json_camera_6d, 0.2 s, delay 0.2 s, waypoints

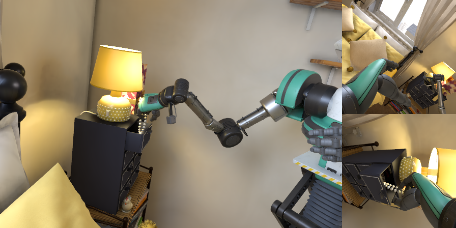R -92 17 1004, -10 50 86, -99 -15 -3, 9, tips 15 31 124, 15 66 126, 6 43 72, -10 40 63, -22 39 58. L 341 41 564, -64 2 77, 76 -7 64, 96, tips 15 12 123, 21 -106 124, 4 -106 125, -13 -107 122, -28 -104 102. Camera 701, 17 -95 -26
{"right": {"position": [-0.092, 0.017, 1.004], "rotation": [-0.112, 0.855, -0.507, -0.989, -0.148, -0.030], "gripper": 0.009, "thumb": [0.015, 0.031, 0.124], "index": [0.015, 0.066, 0.126], "middle": [0.006, 0.043, 0.072], "ring": [-0.010, 0.040, 0.063], "little": [-0.022, 0.039, 0.058]}, "left": {"position": [0.341, 0.041, 0.564], "rotation": [-0.065, -0.997, -0.030, 0.764, -0.069, 0.641], "gripper": 0.096, "thumb": [0.015, 0.012, 0.123], "index": [0.021, -0.106, 0.124], "middle": [0.004, -0.106, 0.125], "ring": [-0.013, -0.107, 0.122], "little": [-0.028, -0.104, 0.102]}}

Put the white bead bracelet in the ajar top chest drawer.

{"right": {"position": [-0.085, 0.008, 1.011], "rotation": [-0.128, 0.673, -0.728, -0.986, -0.168, 0.019], "gripper": 0.008, "thumb": [0.015, 0.031, 0.124], "index": [0.015, 0.065, 0.125], "middle": [0.006, 0.044, 0.073], "ring": [-0.010, 0.040, 0.066], "little": [-0.021, 0.039, 0.059]}, "left": {"position": [0.341, 0.041, 0.564], "rotation": [-0.065, -0.997, -0.030, 0.764, -0.069, 0.641], "gripper": 0.096, "thumb": [0.015, 0.012, 0.123], "index": [0.021, -0.106, 0.124], "middle": [0.004, -0.106, 0.125], "ring": [-0.013, -0.107, 0.122], "little": [-0.028, -0.104, 0.102]}}
